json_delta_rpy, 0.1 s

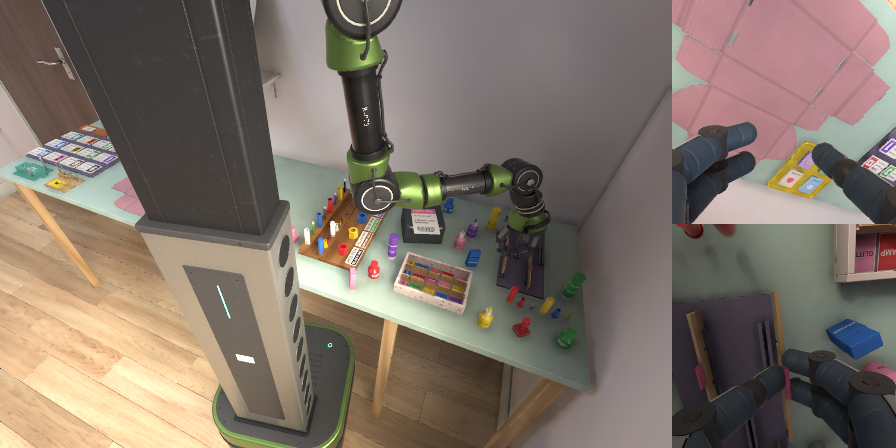R 190 -637 91, 2 11 -99, 21 97 12, 0, tips 0 -6 144, 12 7 146, -12 7 146. L 379 427 280, 17 23 -96, -28 94 17, 39, tips 0 29 145, 12 -27 146, -12 -27 146. Base. Camera -550 -319 792, 72 16 -67, 20 -98 -1

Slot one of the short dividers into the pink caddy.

{"right": {"position": {"x": -15.0, "y": 22.0, "z": 3.1}, "rotation": {"roll": 0.8, "pitch": 0.6, "yaw": 0.1}}}
